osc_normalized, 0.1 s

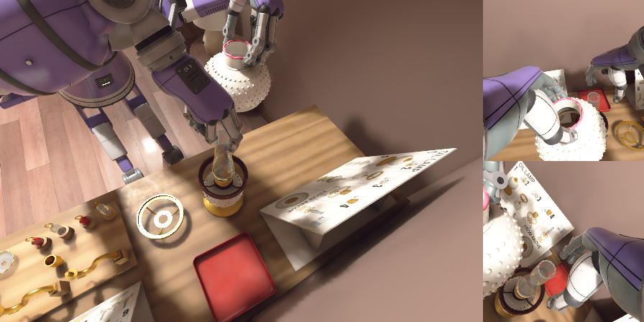R 563 59 350, -1 -1 -100, 96 28 -1, 69, tips 15 5 124, 24 89 126, 6 89 125, -10 40 66. L 487 186 419, 1 -42 -91, -100 0 -1, 50, tips 15 -14 124, 24 -79 125, 6 -79 125, -10 -43 56. Camera 778 -81 672, -36 38 -85, 65 76 7

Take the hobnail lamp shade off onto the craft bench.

[0.002, 0.016, -0.005, 0.001, -0.003, 0.017, -0.43, 0.000, 0.000, 0.000, 0.000, 0.000, 0.000, 0.000, 0.000, 0.000, 0.000, 0.000, 0.000, 0.007, 0.081, -0.134, -0.002, 0.001, 0.026, 0.26, 0.000, 0.000, 0.000, 0.000, 0.000, 0.000, 0.000, 0.000, 0.000, 0.000, 0.000, 0.000]
